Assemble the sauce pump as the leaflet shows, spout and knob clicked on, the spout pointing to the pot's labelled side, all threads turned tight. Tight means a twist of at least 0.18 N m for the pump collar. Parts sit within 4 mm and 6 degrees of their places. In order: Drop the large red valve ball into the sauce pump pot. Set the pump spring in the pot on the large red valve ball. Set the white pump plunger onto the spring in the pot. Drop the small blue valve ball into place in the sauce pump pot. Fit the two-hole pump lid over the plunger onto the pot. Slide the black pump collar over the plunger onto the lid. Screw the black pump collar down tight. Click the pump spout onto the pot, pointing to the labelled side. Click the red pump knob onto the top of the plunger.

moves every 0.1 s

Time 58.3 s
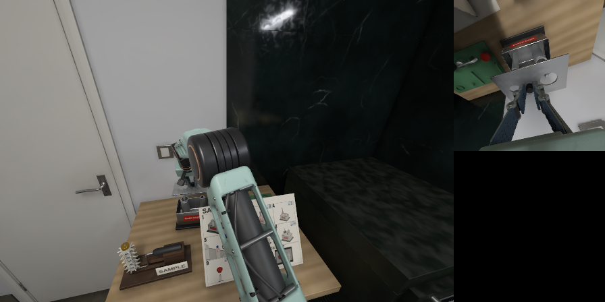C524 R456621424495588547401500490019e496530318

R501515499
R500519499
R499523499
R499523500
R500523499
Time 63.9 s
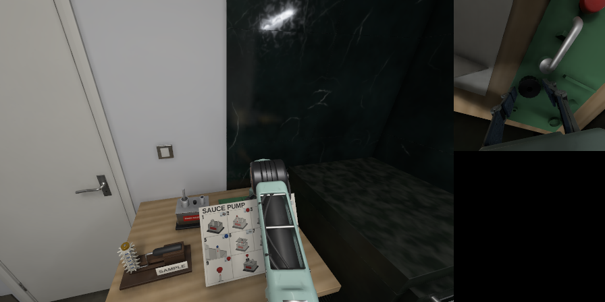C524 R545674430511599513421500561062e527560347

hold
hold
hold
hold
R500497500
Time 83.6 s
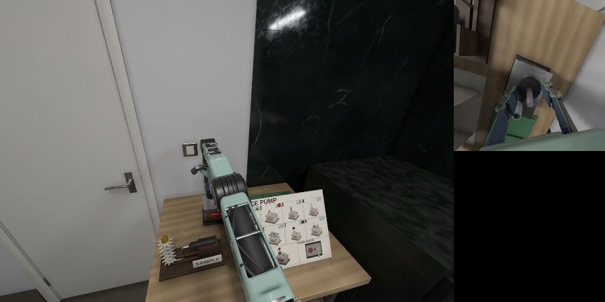C524 R477643433501600502436499577052e501573347

R499500500501554503500
R499500500501554502500
R499500500501554502500
R500500500501552502500
R500500500500543501500
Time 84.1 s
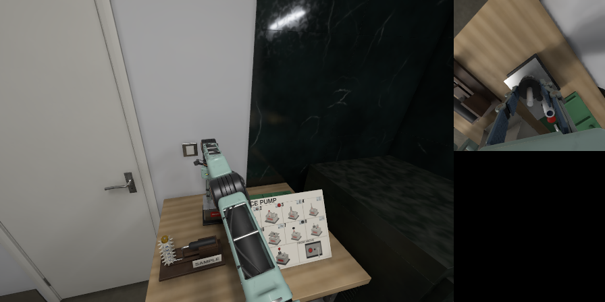C524 R477643433499600502531498595052e500572346

R499499500500533501500
R499499500500518501500
R499499500500506500500
hold
hold
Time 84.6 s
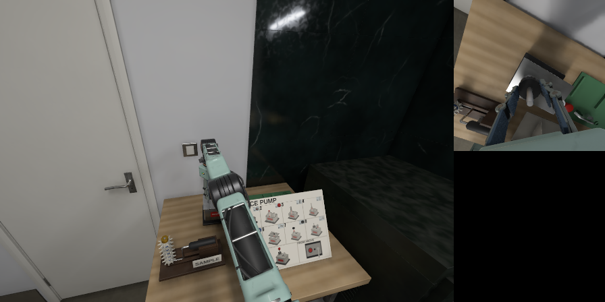C524 R477643433500600502559498580052e500573346

R500499500500499501510
hold
hold
hold
R501501500500498500500
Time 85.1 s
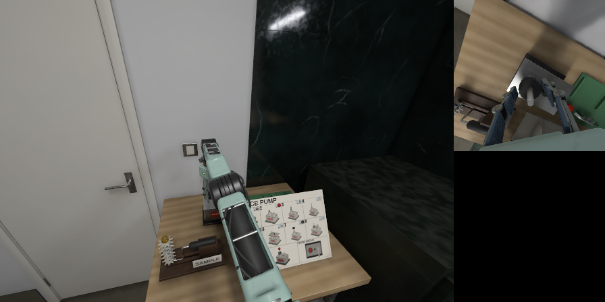C524 R477643433499600502559499581062e500572346

R500501500500487499500
R500500500500475499500
R500500500500461499500
R500500500500451499500
R501500500501447499500
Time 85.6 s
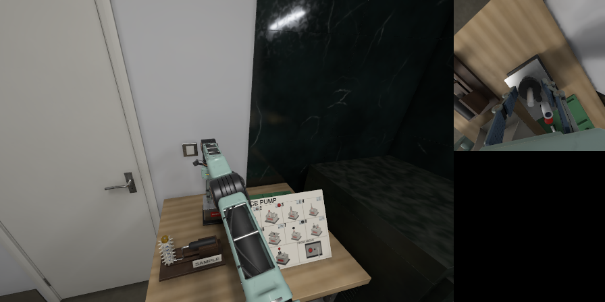C524 R477643433499600502507498600062e501573347

R500500500500446499500
R500499500500446499500
R500501500500446498500
R500500500501446499500
R500499500500446499500
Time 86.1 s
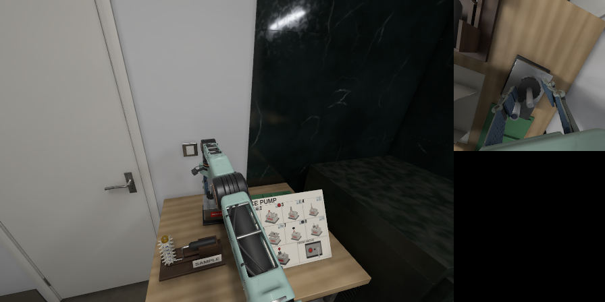C524 R477643433499600503418498557062e502571347

R501499500500447498500
R500501500500446498500
R499500500500446499500
R500500500500446499500
R500500500500446499500
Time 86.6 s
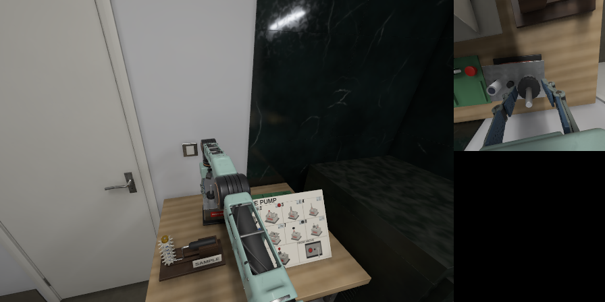C524 R477643433499600502409500459062e503572347

R500500500500446499500
R500500500501446499500
R500500500501446499500
R500499500500446498500
R500501500500446498500
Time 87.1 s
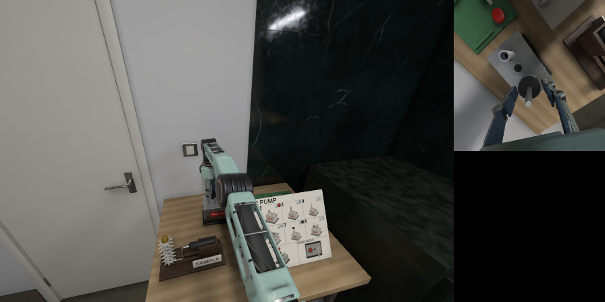C524 R477642433499600503487503401062e504572348

R499501500500446499500
R500499499500446499500
R501500500501447499500
R500501500501448499500
R500500500500456499500
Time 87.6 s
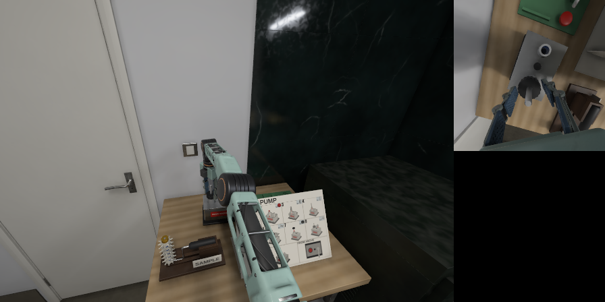C524 R477643433499600503577503437062e506571348

R500500500500467499500
R499500501500482499500
R500499500
hold
R500500500500501500486
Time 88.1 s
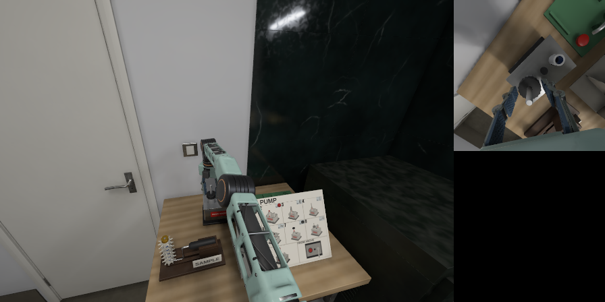C524 R477643433500600502593501464062e506573348

hold
hold
hold
R499501500500502501500
R499501500500512501500
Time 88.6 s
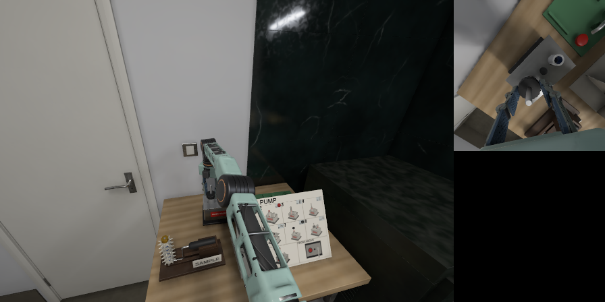C524 R477642433499600502593501462052e506573348

R499501500500525501500
R499501500500539501500
R499501500500549502500
R499501500500554502500
R499501500501554502500
